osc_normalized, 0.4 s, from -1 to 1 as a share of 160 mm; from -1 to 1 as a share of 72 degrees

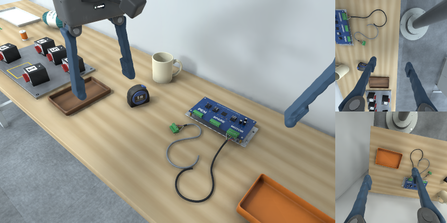R 557 -161 1084, 0 0 -100, -20 98 0, 124. L 478 230 1066, -1 -2 -100, -96 29 1, 91. Camera 216 -58 1325, 65 36 -67, 52 -86 4

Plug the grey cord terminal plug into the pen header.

[0.000, 0.000, 0.000, 0.000, 0.000, 0.000, -1.00, 0.166, -0.058, -0.102, -0.005, -0.001, 0.435, -0.27]
